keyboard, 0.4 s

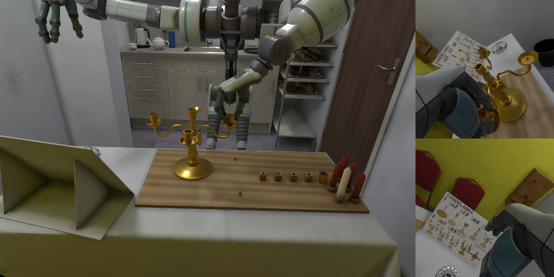R -470 81 901, 0 100 0, -16 0 -99, 119, tips 21 -14 152, 30 130 154, 6 130 155. L 85 328 813, -3 100 -1, 98 3 21, 16, tips 23 -40 153, 34 -73 154, 9 -79 154. Base. Camera 565, 1 46 89, 100 -1 0

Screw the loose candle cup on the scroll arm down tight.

L> d1 k1 e20 x15
